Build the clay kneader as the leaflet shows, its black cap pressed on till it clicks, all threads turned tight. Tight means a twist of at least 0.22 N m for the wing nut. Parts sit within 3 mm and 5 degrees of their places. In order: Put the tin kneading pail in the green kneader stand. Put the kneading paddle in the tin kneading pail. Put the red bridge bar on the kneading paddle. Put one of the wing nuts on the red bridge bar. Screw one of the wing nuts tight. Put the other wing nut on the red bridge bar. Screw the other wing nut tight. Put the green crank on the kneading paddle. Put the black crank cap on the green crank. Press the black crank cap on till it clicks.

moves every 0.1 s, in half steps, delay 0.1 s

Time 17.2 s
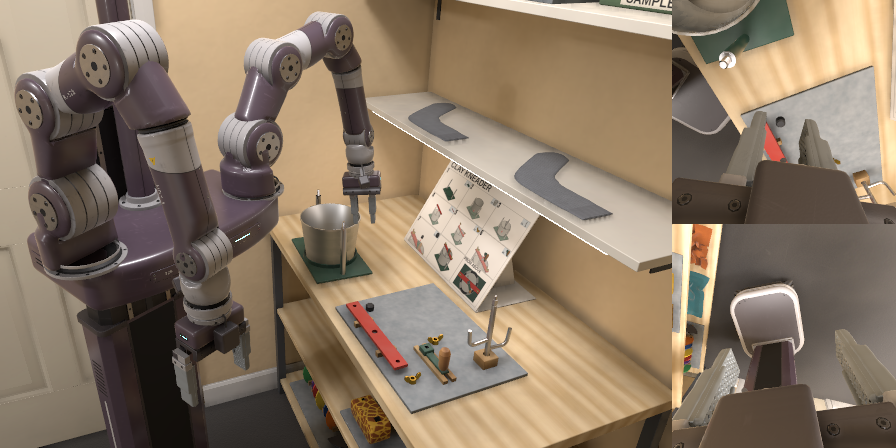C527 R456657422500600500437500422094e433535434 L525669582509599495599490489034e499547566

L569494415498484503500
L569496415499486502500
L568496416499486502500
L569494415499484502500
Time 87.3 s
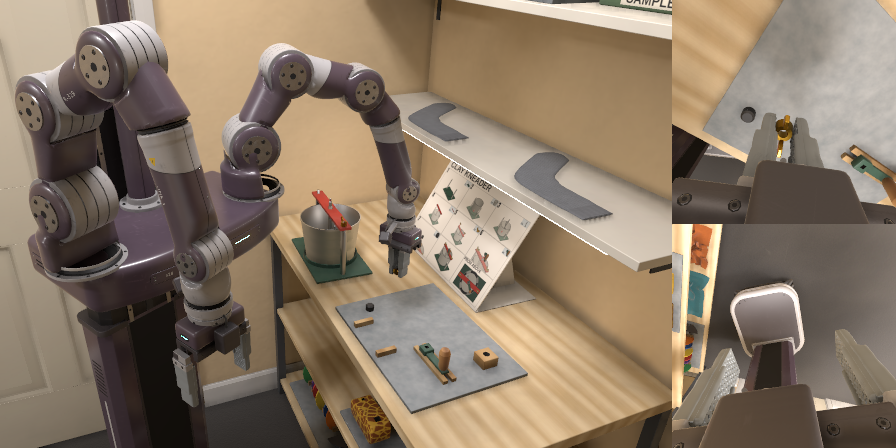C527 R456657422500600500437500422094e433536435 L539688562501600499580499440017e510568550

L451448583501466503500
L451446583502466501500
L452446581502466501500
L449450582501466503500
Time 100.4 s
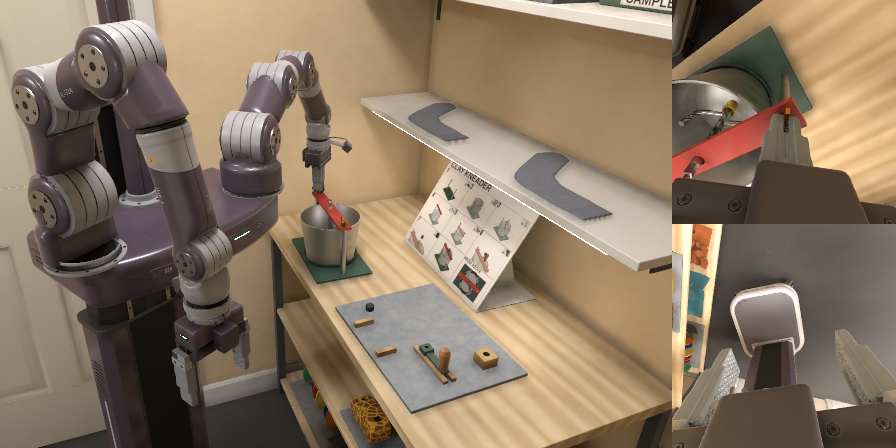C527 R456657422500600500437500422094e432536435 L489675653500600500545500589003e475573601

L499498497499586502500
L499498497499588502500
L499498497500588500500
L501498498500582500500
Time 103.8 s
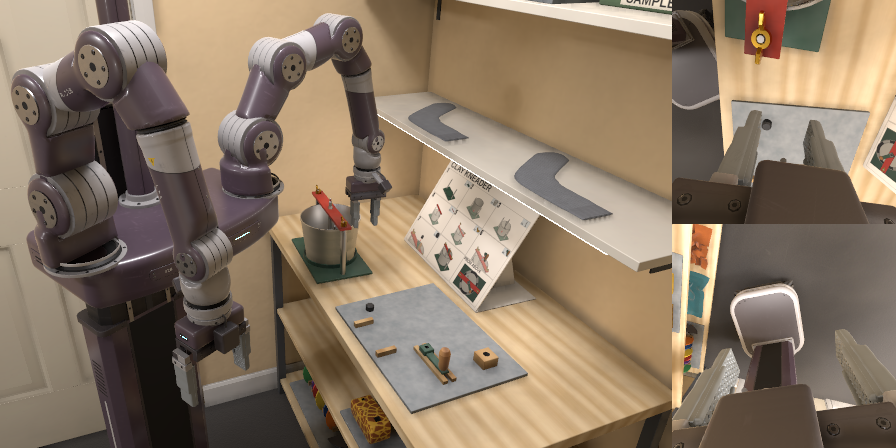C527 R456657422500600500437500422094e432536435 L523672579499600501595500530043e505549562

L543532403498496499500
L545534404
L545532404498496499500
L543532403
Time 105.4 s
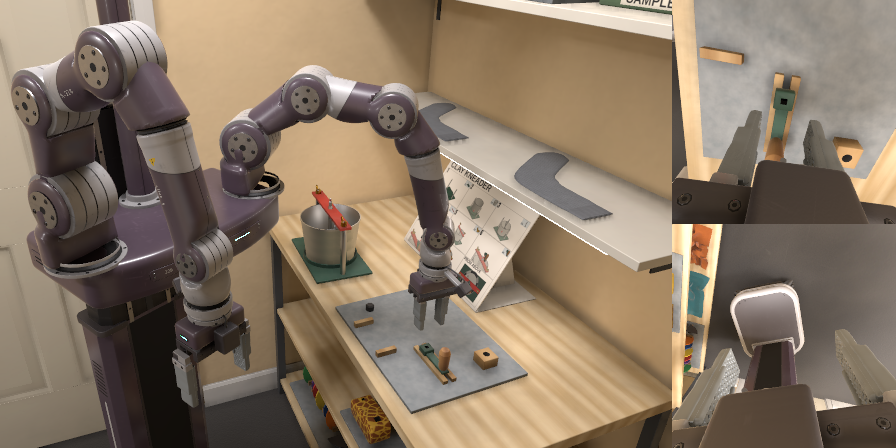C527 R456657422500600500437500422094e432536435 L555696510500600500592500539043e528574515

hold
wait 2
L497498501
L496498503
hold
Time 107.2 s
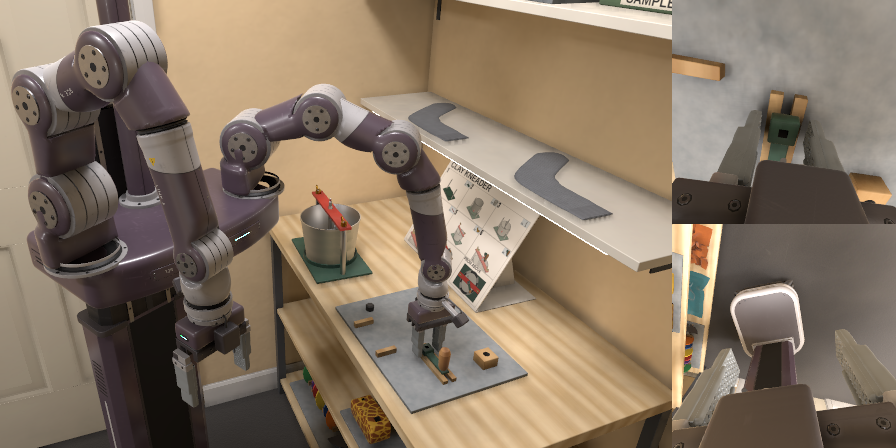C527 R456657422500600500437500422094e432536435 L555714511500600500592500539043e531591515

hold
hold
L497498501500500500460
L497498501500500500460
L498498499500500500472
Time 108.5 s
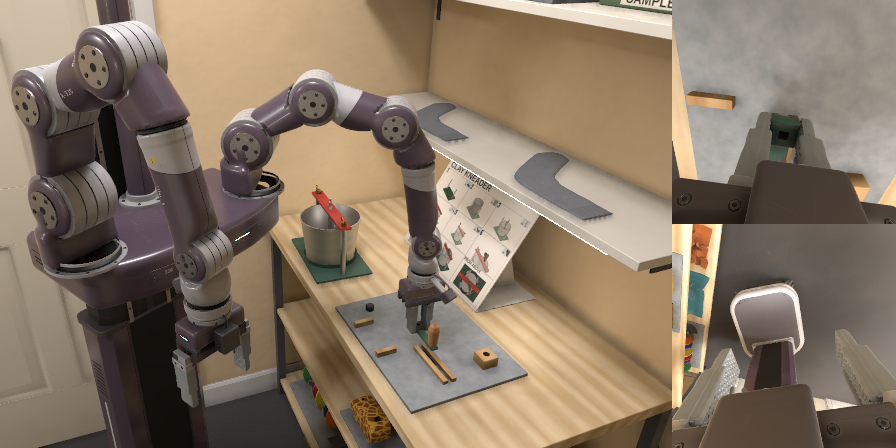C527 R456657422500600500437500422094e432536435 L548703524500600500595500531026e529578526

L454450586502514501500
L454450586502514501500
L454448586502514501500
L454448589502514501500
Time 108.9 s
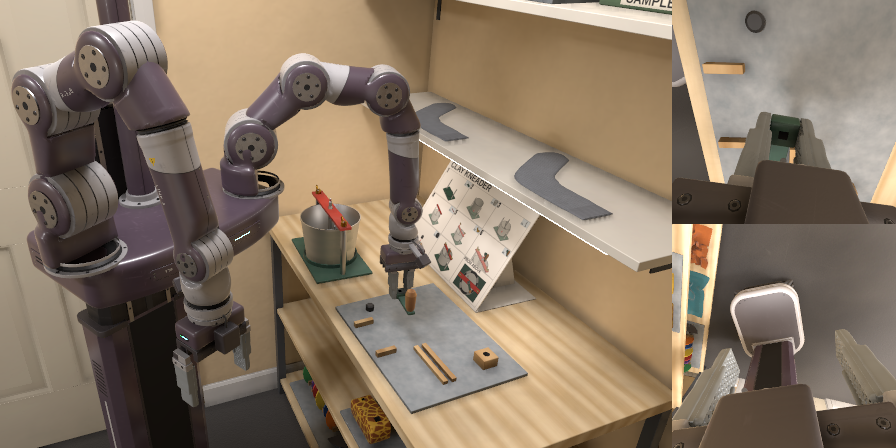C527 R456657422500600500437500422094e432536435 L539692544501600500598499521026e523566541

L453450588499514502500
L454448586499514502500
L454448589502514501500
L454450586502514501500
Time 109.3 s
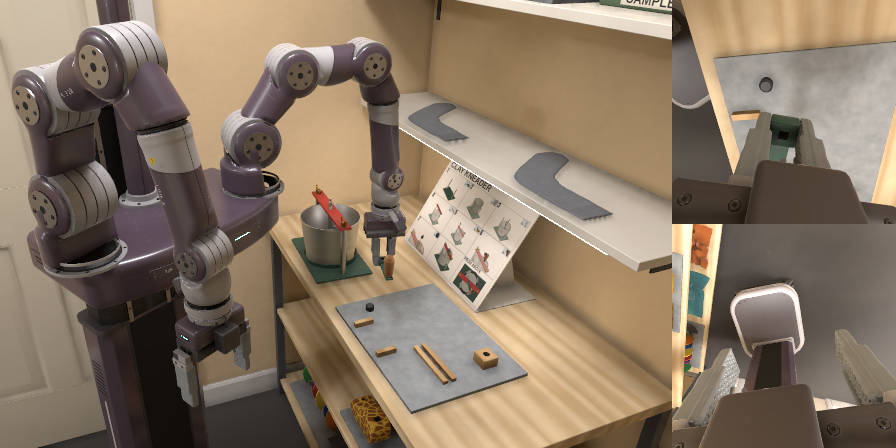C527 R456657422500600500437500422094e432536435 L529681563500600500599500510026e513556556

L454448586502514501500
L454448589502512501500
L454450586499512502500
L453458591500514500500
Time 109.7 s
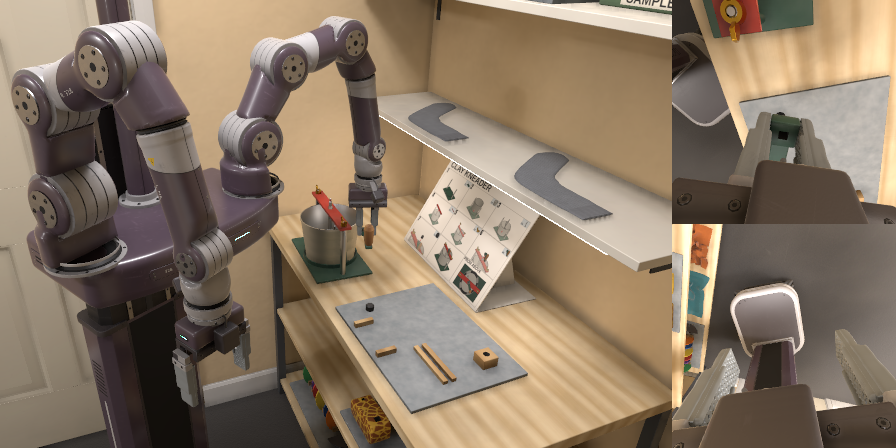C527 R456657422500600500437500422094e432536435 L520670582500600499600500500026e500547566

L452472593502516501500
L451482594502516501500
L450488596502514501500
L449488598502514501500
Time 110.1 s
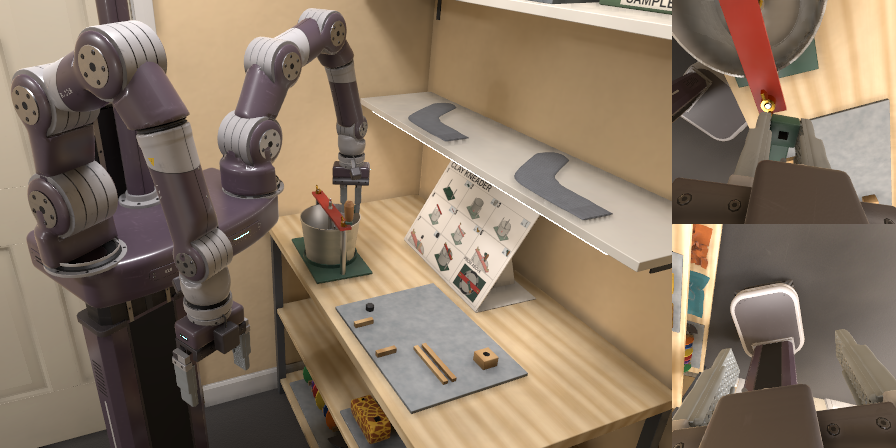C527 R456657422500600500437500422094e432536435 L510666603501600499599499488026e490547577

L449488598502516501500
L449490595502516501500
L452490590502514501500
L460494579502512501500
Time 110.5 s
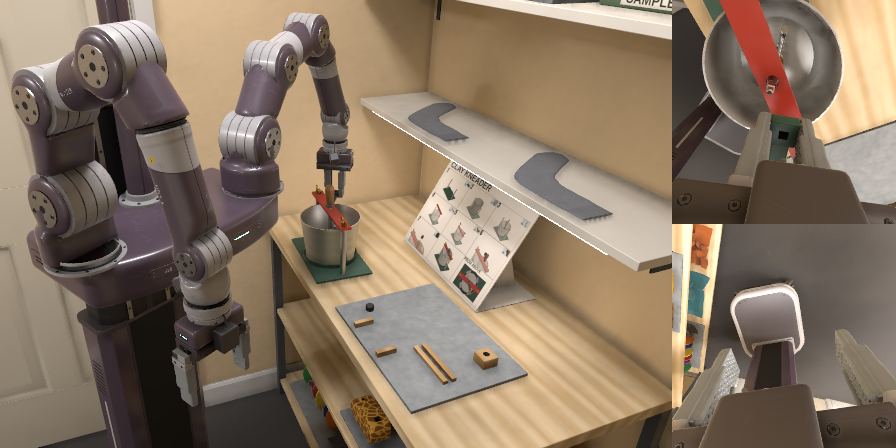C527 R456657422500600500437500422094e432536435 L499664624501600500597499477026e482551586

L468502560502510501500
L478510538502506501500
L490514517
L498510503
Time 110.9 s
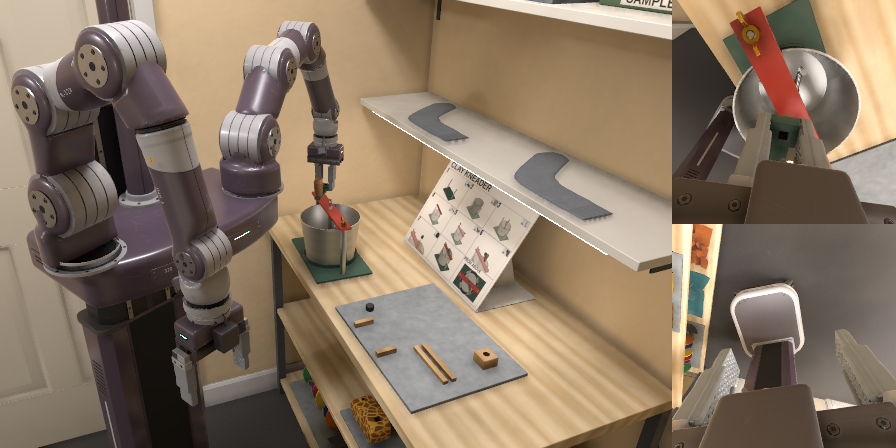C527 R456657422500600500437500422094e432536435 L495667634500600500596500472026e479556591

hold
L499498497
hold
hold
hold
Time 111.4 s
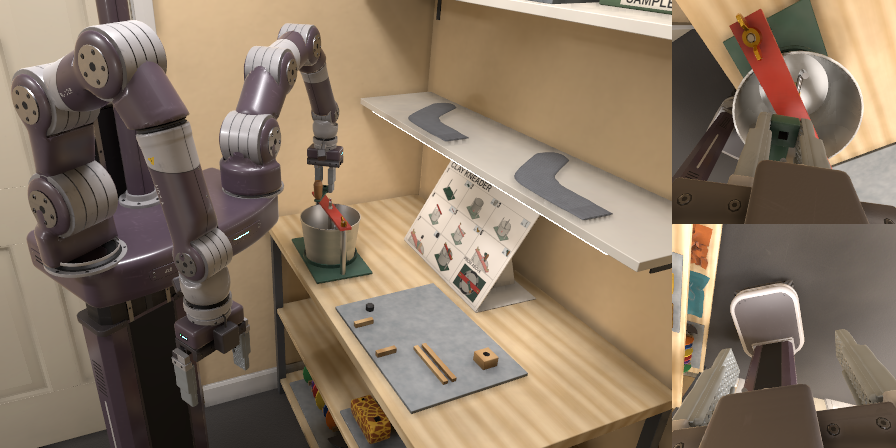C527 R456657422500600500437500422094e432536435 L495667634500600500596500472026e479556591

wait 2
L500496496
hold
L501498498
hold
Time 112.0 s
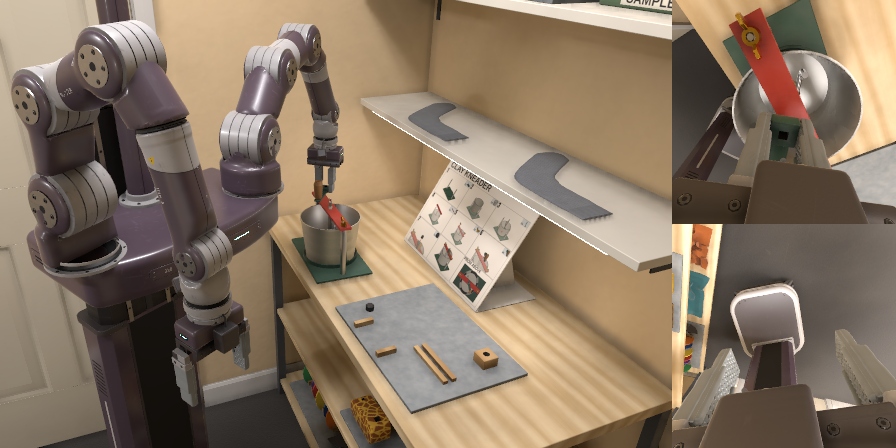C527 R456657422500600500437500422094e432536435 L495667634500600500596500472026e479556591

L499498497
L501498489
L507498479
L511498472498502499500
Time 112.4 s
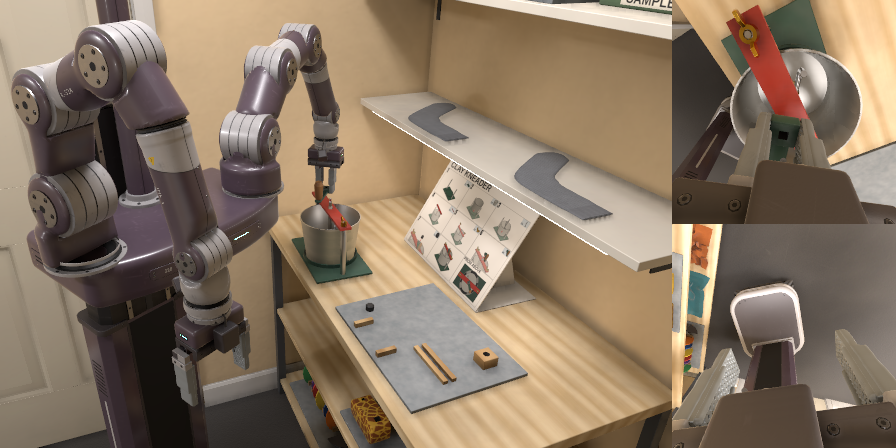C527 R456657422500600500437500422094e432536435 L496668632500600501596500472026e480556590

L513500468
L512504475
L507508479
L503512490
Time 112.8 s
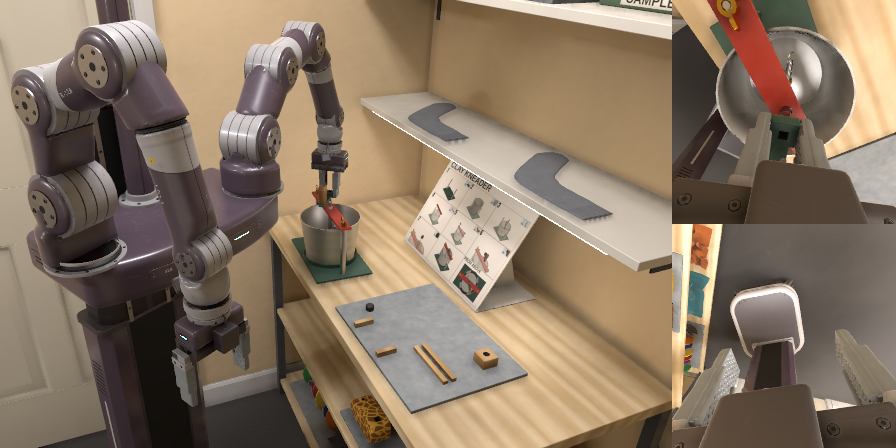C527 R456657422500600500437500422094e432536435 L498669626501600500596499471026e482555589

L500514496
L499514497
L498514499
L498514499
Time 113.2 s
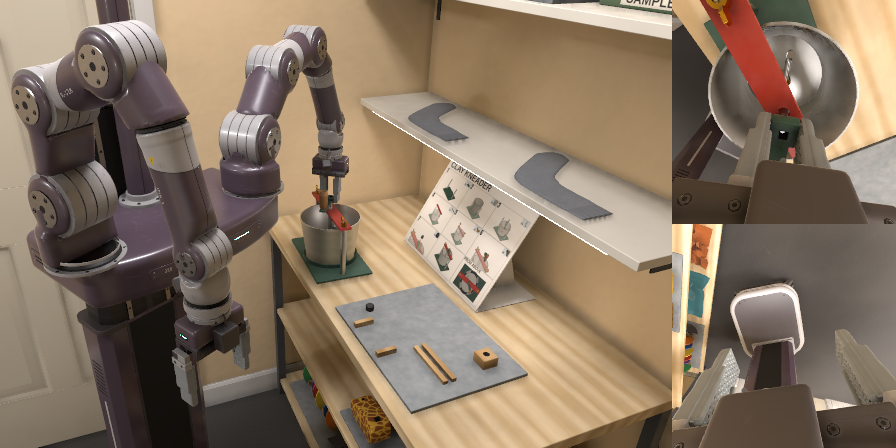C527 R456657422500600500437500422094e432536435 L499673626501600500596499471026e483558590

L499512497
L499510497
L499508497
L498504499
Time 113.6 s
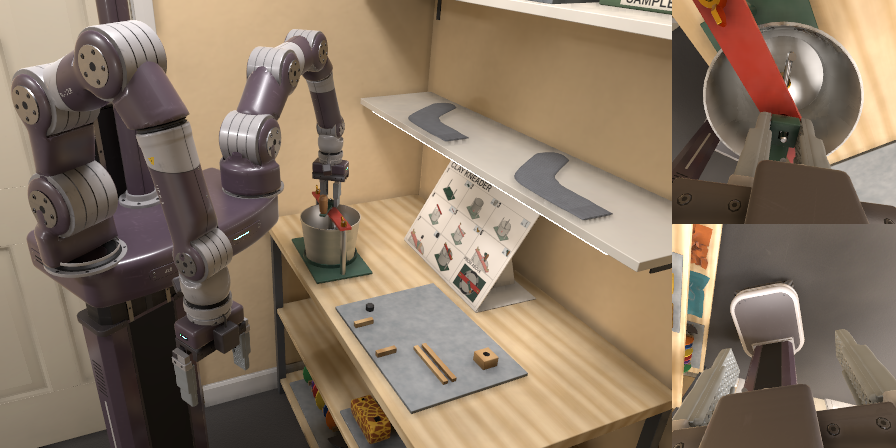C527 R456657422500600500437500422094e432536435 L499676626501600500596499471026e483560591

hold
hold
hold
L499500497500500500514
hold
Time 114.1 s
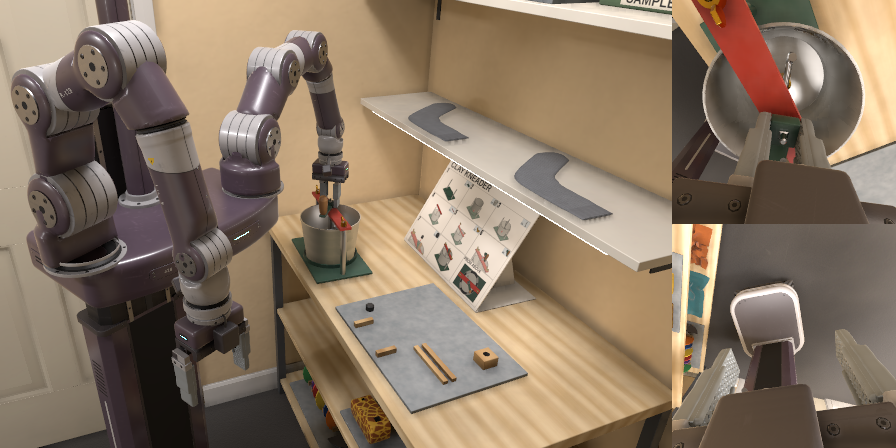C527 R456657422500600500437500422094e432536435 L498676626501600500596499471040e483560591

hold
hold
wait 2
L499486497
L500470496
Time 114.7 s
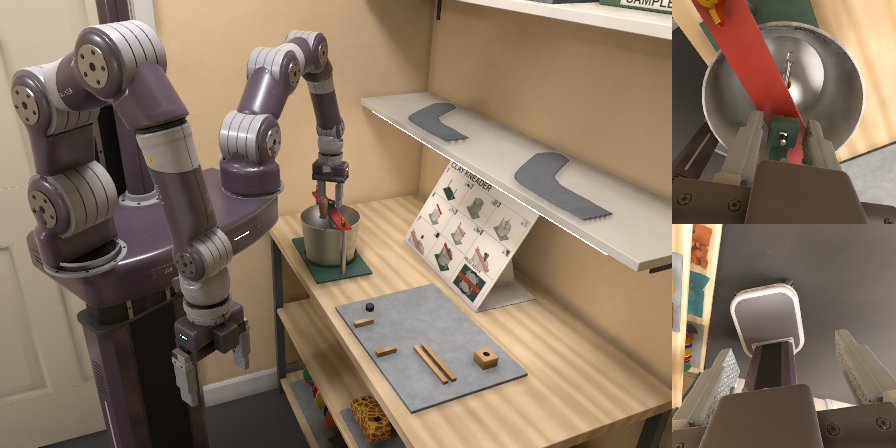C527 R456657422500600500437500422094e432536435 L499675626501600500596499471040e483559590

L505450482500504500500
L511434467500506500500
L514434459500508500500
L513444461500508500500
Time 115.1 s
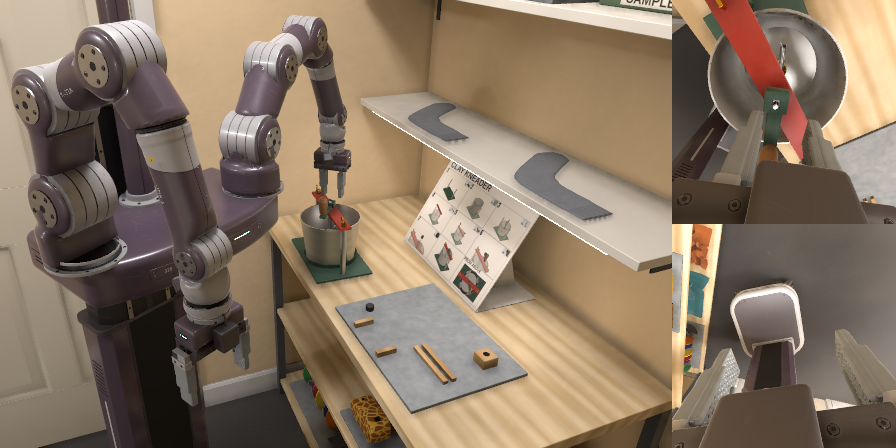C527 R456657422500600500437500422094e432536435 L501663620501600500595499468040e483548583

L514460462499508502500
L515478458499508502500
L521490443498512499500
L525496431498516499500
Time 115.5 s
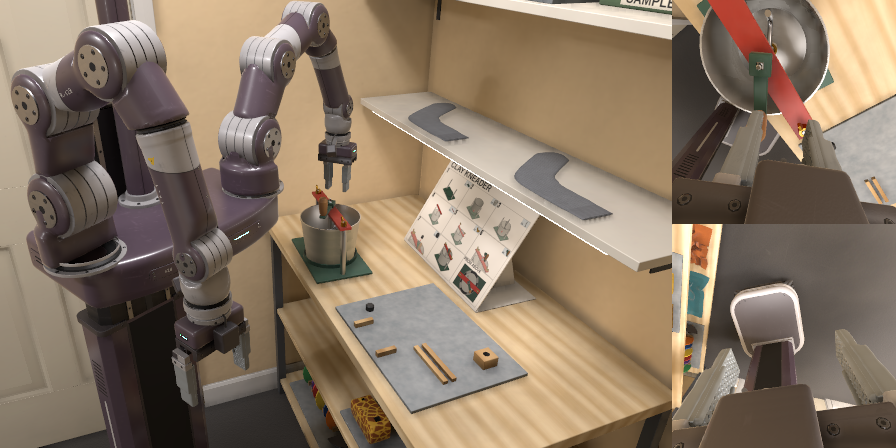C527 R456657422500600500437500422094e432536435 L504657610500600500592500461040e485542576

L523500435500514500500
L521504443500512500500
L522520441498512499500
L526534434498514499500
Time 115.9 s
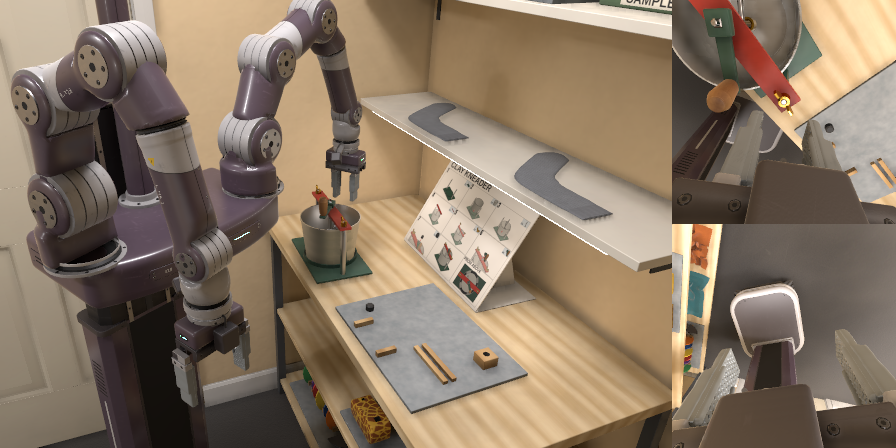C527 R456657422500600500437500422094e432536435 L510659597500600500587500451040e489541570

L526546425500516500500
L529554420500518500500
L529562420498516499500
L526570425499516497500
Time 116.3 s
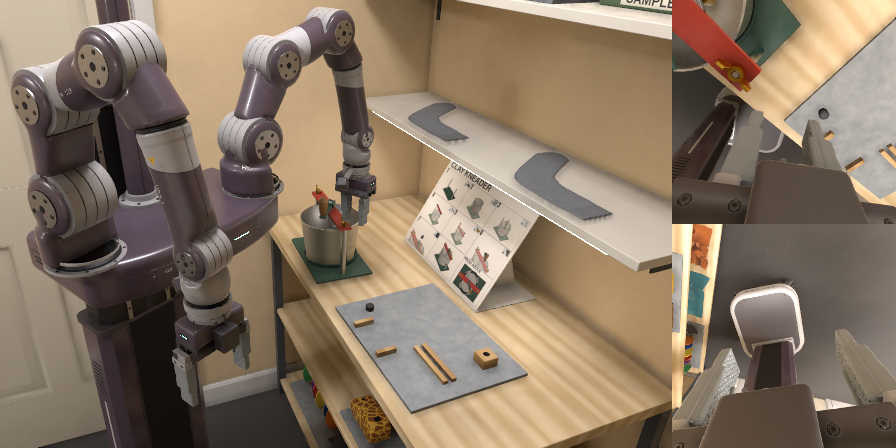C527 R456657422500600500437500422094e432536435 L516672580499600500581501441040e500548566

L525574431499514497500
Re501500498 L524576433500514500500e552568472
L523574439501514498500
L521570443501512498500
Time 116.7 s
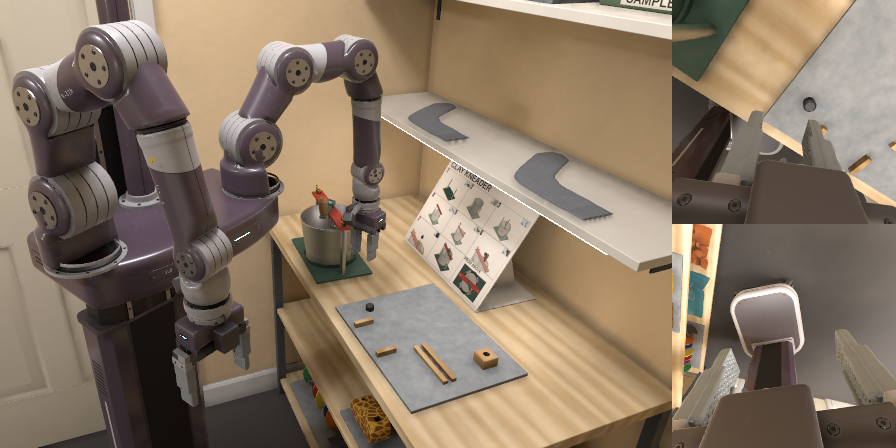C527 R456657422500600500437500422094e433536435 L521689565499600500573500432040e512562560

L516558452501510498500
L514544462501508498500
L509528475
L503516486500502500500
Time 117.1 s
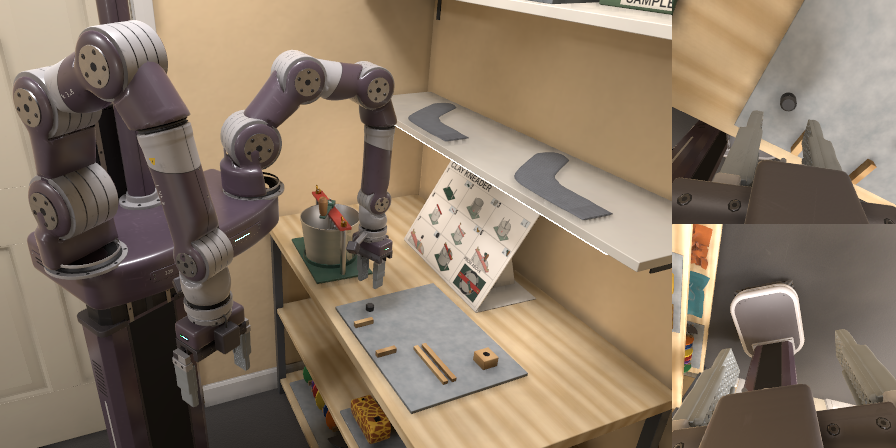C527 R456657422500600500437500422094e433536435 L525699557500600500569500428040e519572554

Le467514481
L500500500
Le462506486
Le462504486
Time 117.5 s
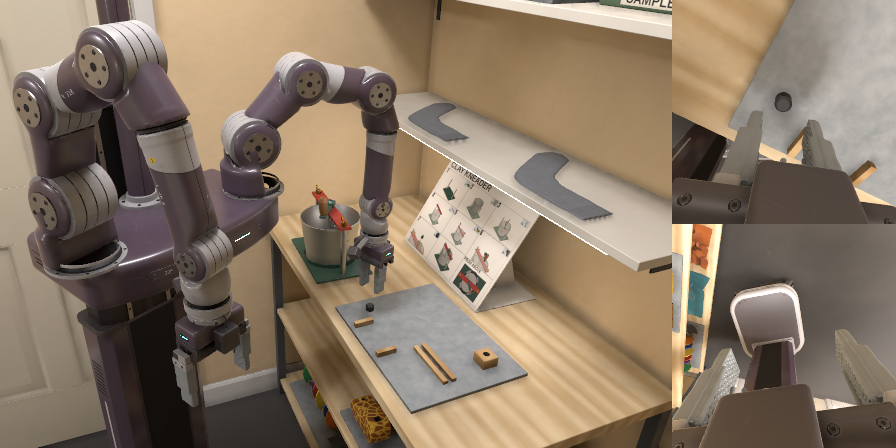C527 R456657422500600500437500422094e433536435 L525700556500600500569500428040e519573554

Le462504486
Le462504486
Le462504486
L496498500
Le462504486
Le462504486
Le462504486
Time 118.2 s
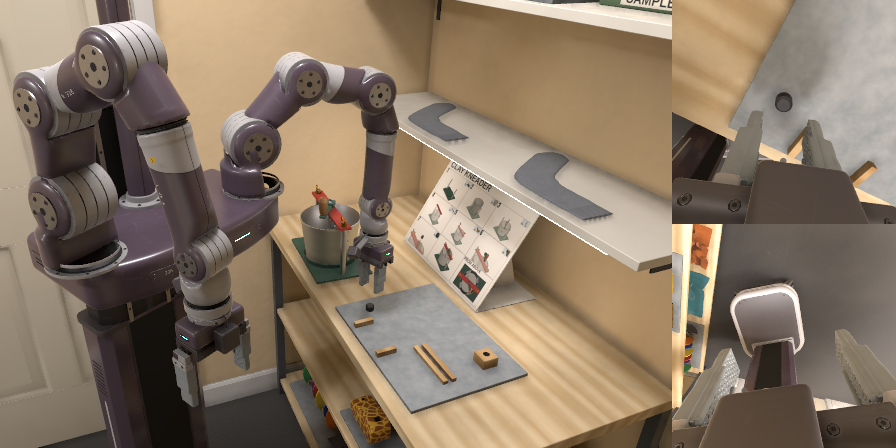C527 R456657422500600500437500422094e433536435 L525700556500600500569500428040e519573554

Le462504486
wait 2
L498508499
L498520499
L497536498e514538508
L497548498499502497500
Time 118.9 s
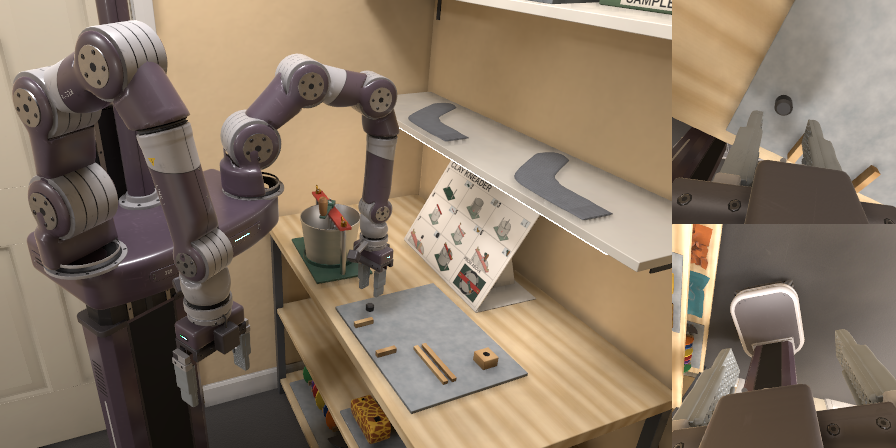C527 R456657422500600500437500422094e433536435 L525705556499600500569500428040e521578555

L498550499
L497542501
L496530500
L497516498
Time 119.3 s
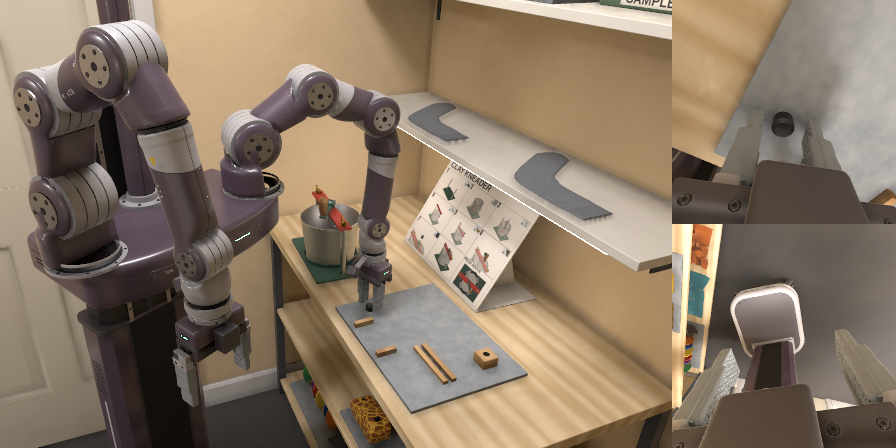C527 R456657422500600500437500422094e433536435 L524715556500600500568500427040e522588556

L497506498
hold
hold
hold
L500498500500500500460
